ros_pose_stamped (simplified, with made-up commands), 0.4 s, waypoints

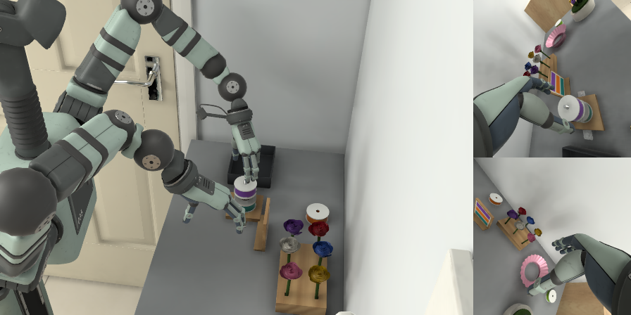R 412 -103 305, 0 0 -100, 100 0 0, 81, tips 13 -10 103, 18 89 104, 3 90 105, -11 90 102. L 459 236 142, -1 1 -100, -47 88 1, 74, tips 12 4 105, 20 -83 105, 6 -82 105, -8 -34 56. Base. Camera 483 -871 1112, -3 76 -65, 100 4 1
right_pose: {position: {x: 0.4122, y: -0.1030, z: 0.3051}, orientation: {x: -0.707, y: -0.707, z: 0.002, w: 0.000}}
right_gripper: {position: 0.0806}
right_thumb: {thumb_x: 0.0125, thumb_y: -0.0104, thumb_z: 0.1033}
right_index: {index_x: 0.0178, index_y: 0.0890, index_z: 0.1043}
right_middle: {middle_x: 0.0033, middle_y: 0.0896, middle_z: 0.1053}
right_ring: {ring_x: -0.0105, ring_y: 0.0899, ring_z: 0.1022}
left_pose: {position: {x: 0.4589, y: 0.2358, z: 0.1424}, orientation: {x: 0.241, y: -0.971, z: -0.005, w: 0.006}}
left_gripper: {position: 0.0737}
left_thumb: {thumb_x: 0.0123, thumb_y: 0.0038, thumb_z: 0.1047}
left_index: {index_x: 0.0203, index_y: -0.0825, index_z: 0.1055}
left_middle: {middle_x: 0.0056, middle_y: -0.0825, middle_z: 0.1055}
left_ring: {ring_x: -0.0082, ring_y: -0.0337, ring_z: 0.0556}
base: {forward: 0.0000, left: 0.0000, turn_left: 0.000}

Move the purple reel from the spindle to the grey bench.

right_pose: {position: {x: 0.4106, y: -0.1030, z: 0.3057}, orientation: {x: -0.707, y: -0.707, z: 0.001, w: 0.000}}
left_pose: {position: {x: 0.4644, y: 0.2330, z: 0.1422}, orientation: {x: 0.240, y: -0.971, z: -0.003, w: 0.000}}
left_gripper: {position: 0.0733}
left_thumb: {thumb_x: 0.0125, thumb_y: 0.0029, thumb_z: 0.1047}
left_index: {index_x: 0.0202, index_y: -0.0825, index_z: 0.1055}
left_middle: {middle_x: 0.0056, middle_y: -0.0827, middle_z: 0.1055}
left_ring: {ring_x: -0.0081, ring_y: -0.0337, ring_z: 0.0554}
base: {forward: -0.0001, left: 0.0000, turn_left: 0.000}
